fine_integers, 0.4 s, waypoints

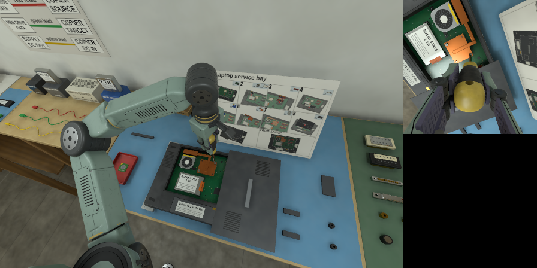R 618 -114 1055, 1 0 -100, 90 -43 1, 31. Base. Camera 342 -226 1562, 50 25 -83, 28 -95 -12
61845,-11399,105541,26538,16706,127,3064,0,0,0

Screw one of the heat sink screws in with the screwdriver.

62160,-11468,105336,31293,3043,81,45,3,4,1
